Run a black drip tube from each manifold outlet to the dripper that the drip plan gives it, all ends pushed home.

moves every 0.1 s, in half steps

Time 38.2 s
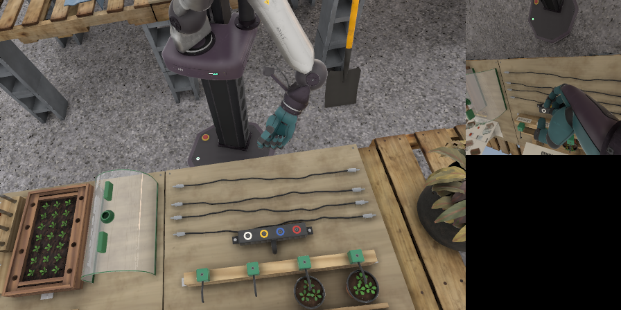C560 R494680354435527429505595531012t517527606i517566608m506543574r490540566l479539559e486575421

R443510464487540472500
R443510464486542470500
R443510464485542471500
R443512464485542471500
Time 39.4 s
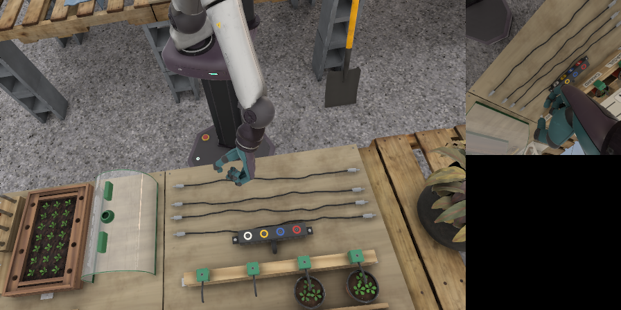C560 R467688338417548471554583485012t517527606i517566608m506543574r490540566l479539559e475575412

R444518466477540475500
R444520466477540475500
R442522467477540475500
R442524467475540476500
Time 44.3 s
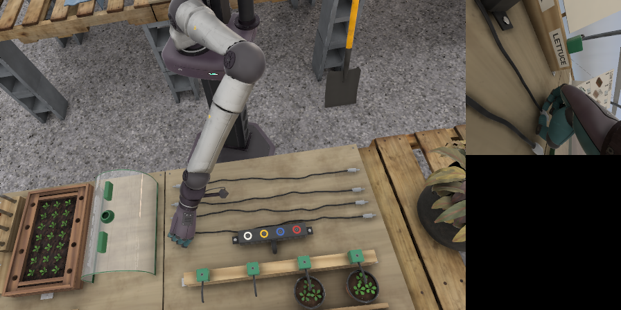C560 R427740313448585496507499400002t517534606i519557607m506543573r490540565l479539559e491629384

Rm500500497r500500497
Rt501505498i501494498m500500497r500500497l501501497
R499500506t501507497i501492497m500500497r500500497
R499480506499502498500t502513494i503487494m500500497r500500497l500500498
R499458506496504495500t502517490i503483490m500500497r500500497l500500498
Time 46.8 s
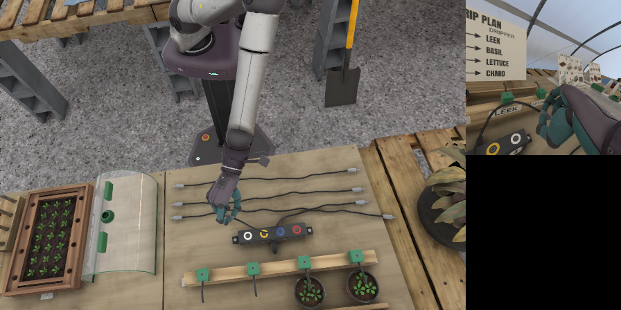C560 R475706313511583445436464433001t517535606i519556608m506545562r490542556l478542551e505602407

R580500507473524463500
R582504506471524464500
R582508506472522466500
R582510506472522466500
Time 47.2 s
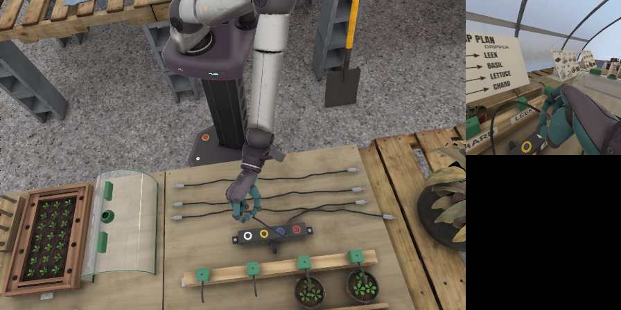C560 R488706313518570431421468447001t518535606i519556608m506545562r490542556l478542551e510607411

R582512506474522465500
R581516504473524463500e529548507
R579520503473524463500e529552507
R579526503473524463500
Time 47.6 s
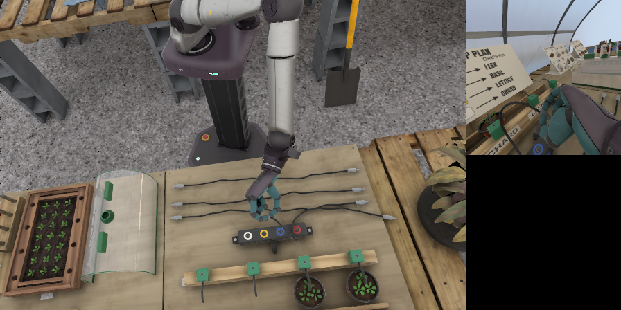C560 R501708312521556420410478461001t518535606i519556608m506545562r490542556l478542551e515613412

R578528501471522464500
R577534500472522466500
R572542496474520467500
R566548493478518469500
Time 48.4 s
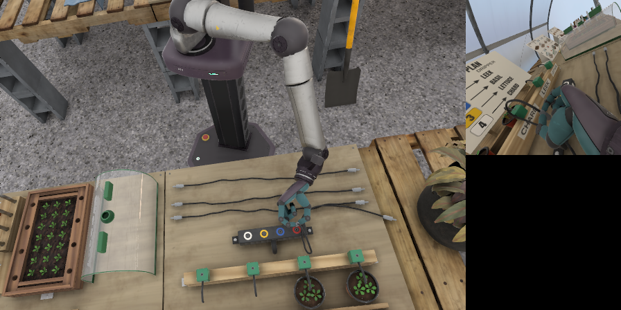C560 R520719309517530406402499482001t518535606i519556608m506545562r490542556l478542551e519635409

hold
hold
hold
hold
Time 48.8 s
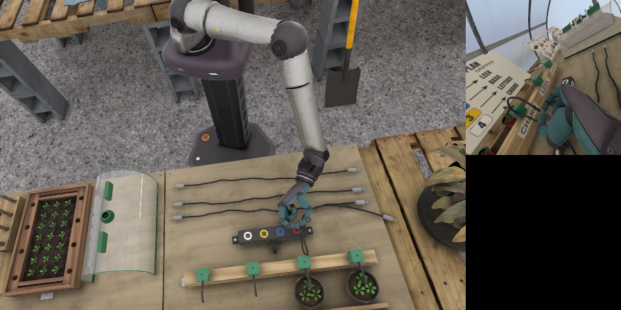C560 R520721309517529406402500483001t518535606i519556608m506545562r490543556l478542551e518636409

hold
R500498503
hold
hold
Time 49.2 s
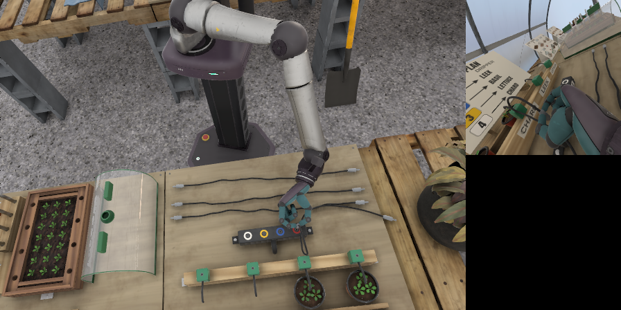C560 R520721309517529406402500483001t518535606i519556608m506545562r490543556l478542551e518636409

hold
hold
R498502501494504499500
R498506501490506498500
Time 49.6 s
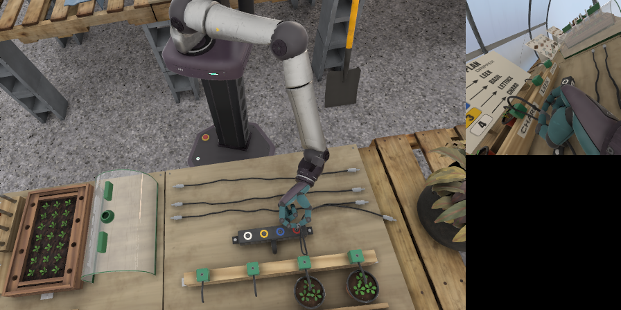C560 R520721309517529406402500483001t518535606i519556608m506545562r490543556l478542551e518637409

R498510501485508497500
R500512503482510497500
R500510503483508498500
R498510504486508499500
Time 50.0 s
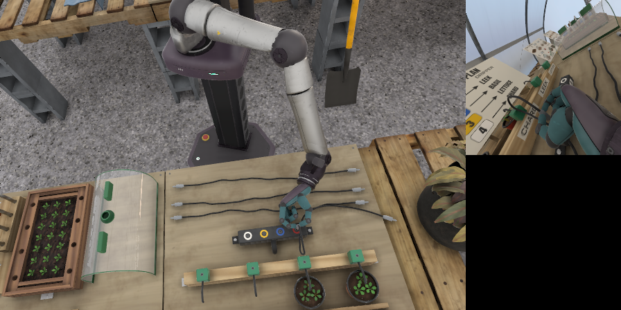C560 R520722309512520403401500488001t518535606i519556608m506545562r490543556l478542551e519643408

R498512504489504499500
R498514504
R497516503
R498514501
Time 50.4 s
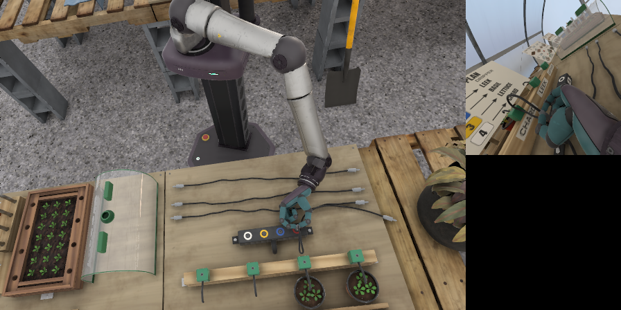C560 R520724309510516402401500489001t519535606i519556608m506545562r490543556l478542551e519648408

R498510501500500500500
R500506503t501509496i501491494
Rt501511495i502489493
Rt501513494i502488492
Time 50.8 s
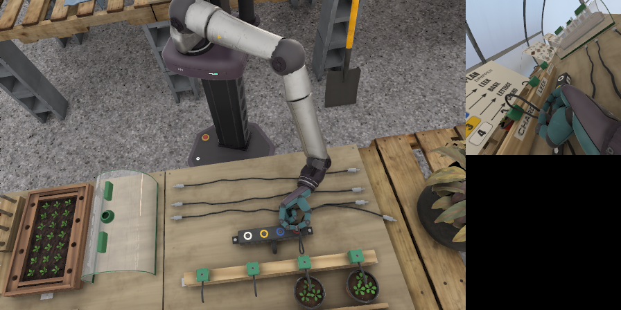C560 R520725309510515402401500490001t519535606i519556608m506545562r490543556l478542551e518650408

Rt501515492i503486490
Rt501516491i503484489
Rt501517489i502483487
hold
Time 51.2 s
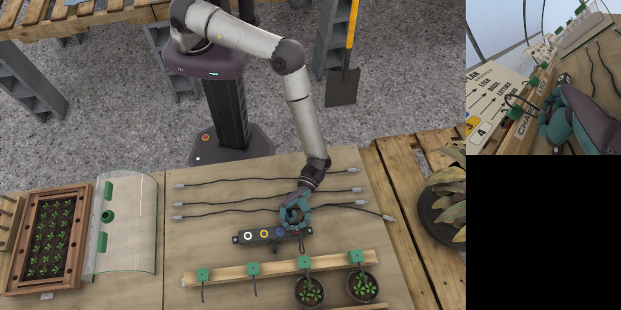C560 R520726309510515402401500490000t519535607i520556608m506545562r490543556l478542551e518650408

Rt501517490
hold
hold
R502510506e503514507
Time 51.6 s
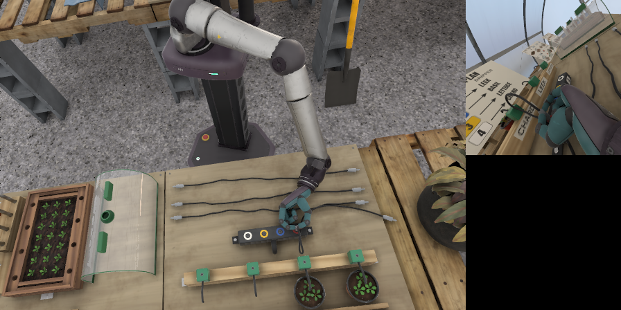C560 R520726309510515402401500490000t519535607i519556608m506545562r490543556l478542551e518650408

R503518510t502518489i504482487
R504524512
R505528509
R503530510
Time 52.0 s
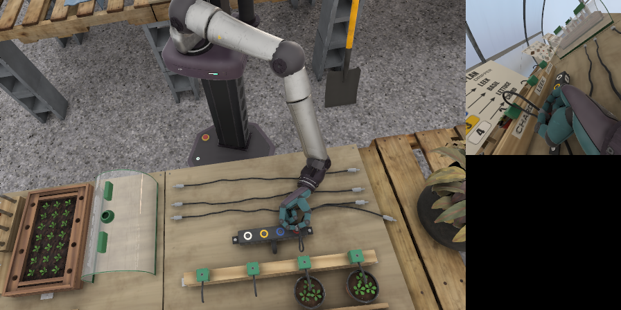C560 R520728309510515402401499490000t521536606i518556608m506545562r490543556l478542551e519652409

R502530509
R503530510
R502530509t499519489i504481487
hold
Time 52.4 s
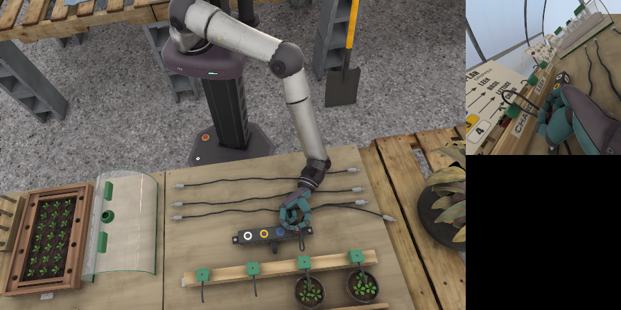C560 R520728309510515402401498490000t521536606i519557609m505545562r490543556l478542551e518654408

R502530506
Rt499519488i504480486m501500500
hold
hold
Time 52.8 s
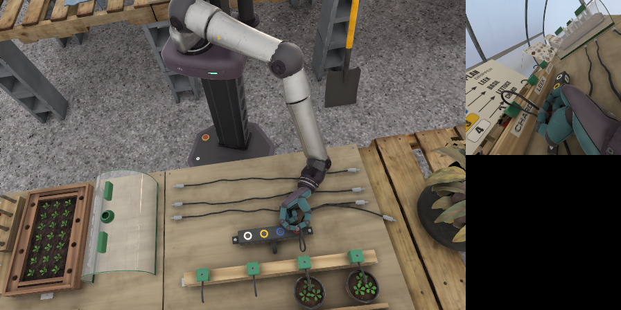C560 R521728309510516402401497489000t521537607i519557609m505546563r490543556l478542551e518654408

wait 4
R498518504
R497508503
R496500501
R497496500
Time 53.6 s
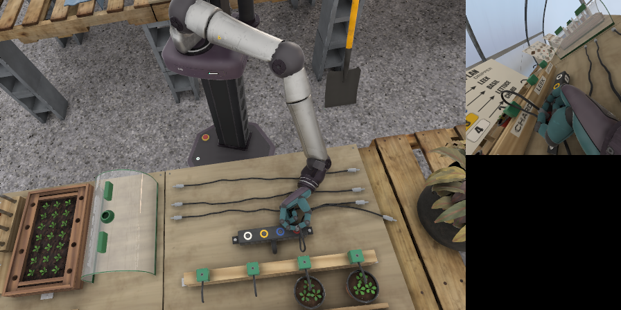C560 R521728309510517402401498489000t521537607i519557609m505545563r490543556l478542551e518653408

R497496500t499513492i503485490m501500502r500499502l500499501
Rt498502497i501497496m501498507r500499504l501498505
Rt498494501i500506498m500499507r500498508l500499505
Rt498493501i499508498m500499506l501498507
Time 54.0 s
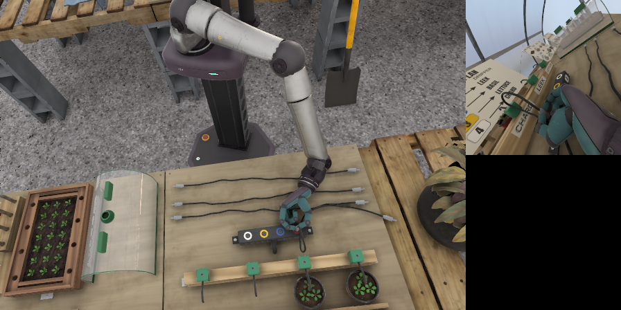C560 R521728309510516402401499490000t519535606i519558608m506543567r490541560l478540555e518652408

Rt498492502i499508499m500500505
Rt499497499i499503500m500500505r500500502
Rt500500499m500501506r500500502
Rm500501506
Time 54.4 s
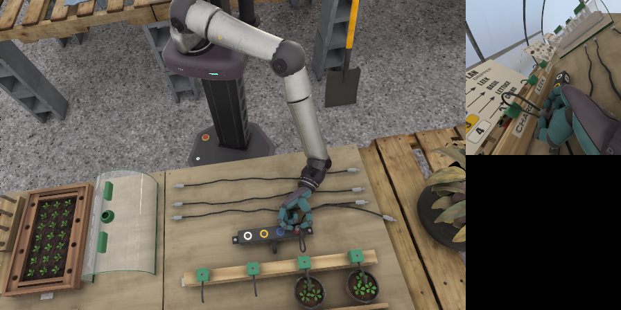C560 R521727309510516402401500490010t517529607i518565607m506543573r490540565l479539559e518652408

Rm500502506
hold
hold
R496492524501498502500t500497500i500502500
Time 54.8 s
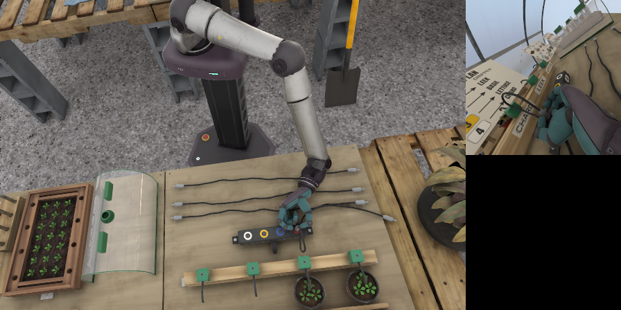C560 R521727309510516402401500490010t518530606i518565607m506544578r490540566l479539559e518652408

R497480544505494503500
R511460558510486510500t500498500
R528440557517478515500m500500498e528404547
R543430547522472518500m500498497e523398548
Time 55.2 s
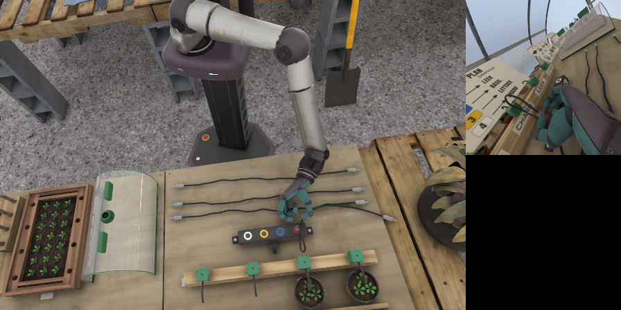C560 R522723316515521403401496484013t517528606i518567607m506545578r490540566l479539559e522642413

R556428534525468521500m500498497
R564432522527466524500m500500498
R572438516529466526500m500500498
R580446513529464526500
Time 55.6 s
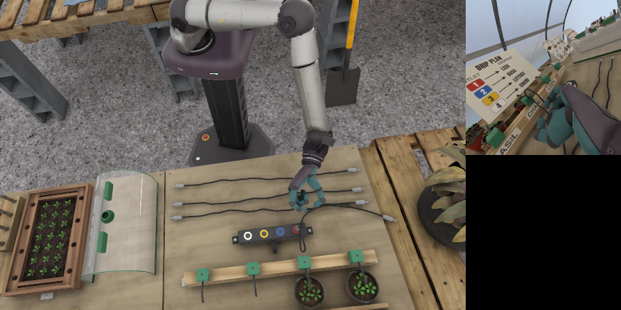C560 R532713320528537411407488466013t518528606i518567607m506544575r490540566l479539559e523626419

R584454509530464524500
R589464508529464523500
R589472505529464523500e484456500
R592484505527464524500
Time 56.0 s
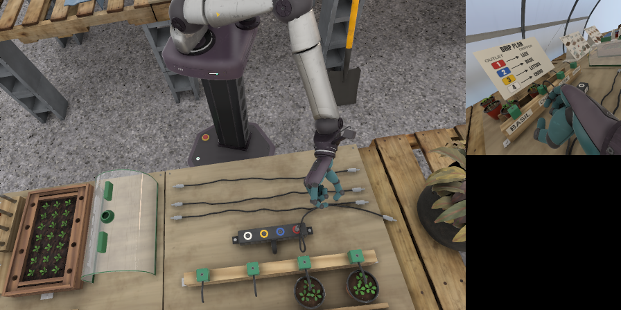C560 R546708322538555425417484446013t518528606i518567607m506543574r490540566l479539559e520616420

R593494504529464526500
R593506504529462526500
R593516504530462524500
R589524502529462523500
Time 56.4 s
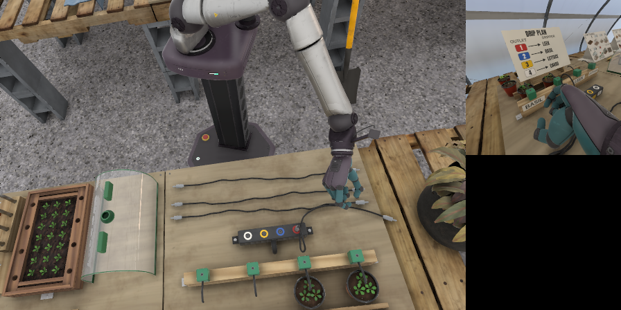C560 R560709322542569440430483431013t518528606i518567607m506543574r490540566l479539559e518614417

R589532502529464523500
R587540502527464524500
R584546502529464526500
R578552501529462526500
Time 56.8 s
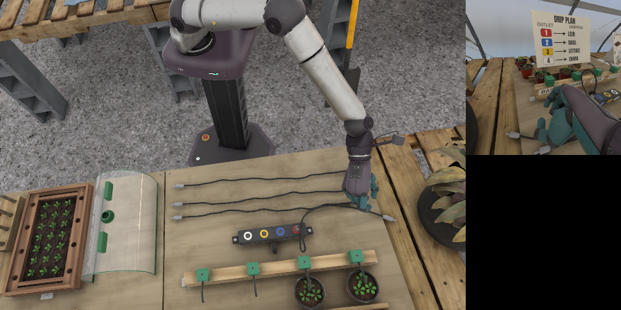C560 R576716323541583463448488415013t518528606i518567607m506543574r490540566l479539559e515619409

R572556500530462524500
R565562501528466521500
R554566500524470520500
R538564500517476515500
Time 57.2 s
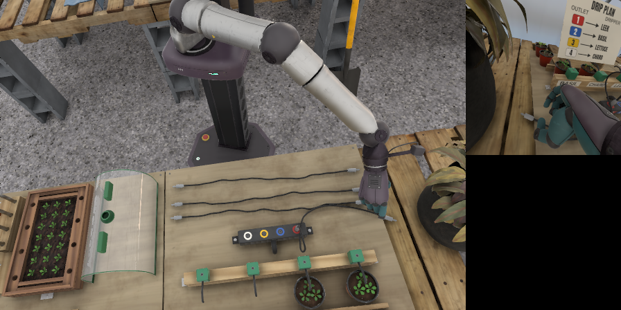C560 R586724324536592482464495407013t518528606i518567607m506543574r490540566l479539559e512634401

R524556501513484510500
R510538502507490505500
R503520503
R500508503
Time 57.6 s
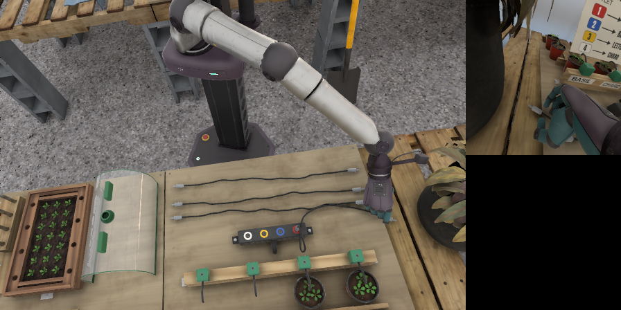C560 R590733324531595491473500404013t518528606i518567607m506543574r490540566l479539559e512645400

hold
hold
hold
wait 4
R495496504
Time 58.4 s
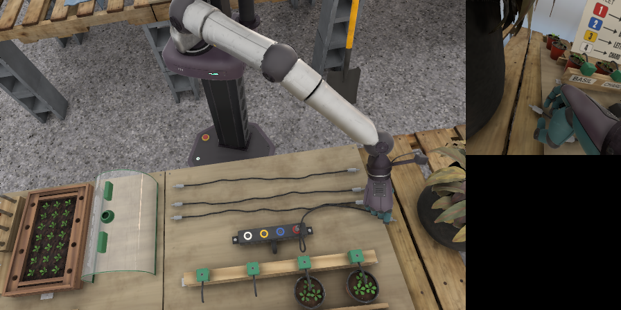C560 R590734324531595491473500404013t518528606i518567607m506543574r490540566l479539559e512646400

hold
hold
hold
hold
R497502500495504504500
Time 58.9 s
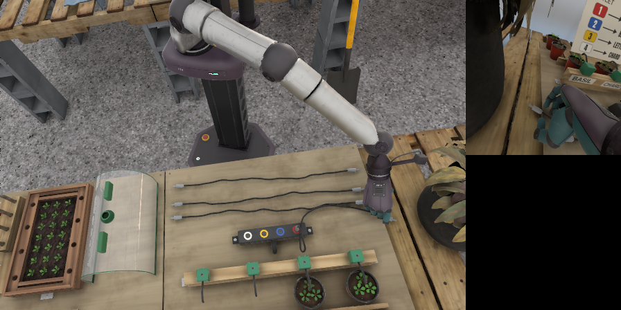C560 R589734324531595491473500404013t518528606i518567607m506543574r490540566l479539559e512645400

R497504497492510506500
R498510494488514510500
R501510492483516511500
R498510494485514510500
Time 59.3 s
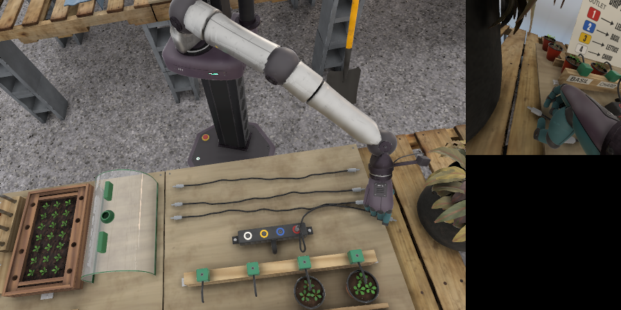C560 R589735322526595485468494405013t518528606i518567607m506543574r490540566l479539559e514654403

R494506499489510506500
R491502502
hold
R494498505498502501500
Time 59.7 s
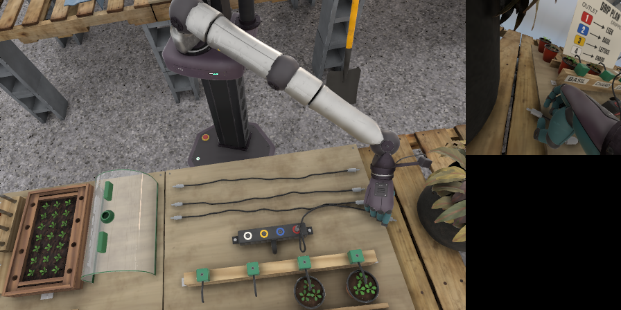C560 R589737321523595480464489407013t518528606i518567607m506543574r490540566l479539559e515663407

hold
hold
R495498504
R495498504
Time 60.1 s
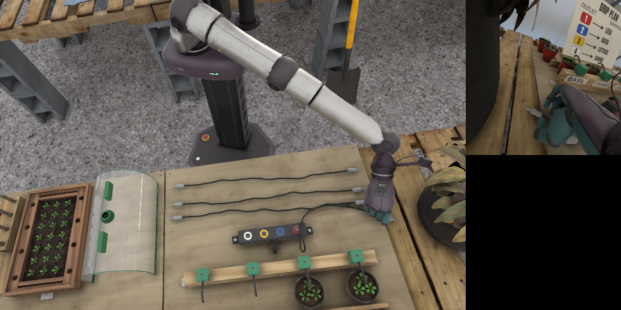C560 R589736321523595479464488408013t518528606i518567607m506543574r490540566l479539559e516665408

hold
hold
hold
hold
hold
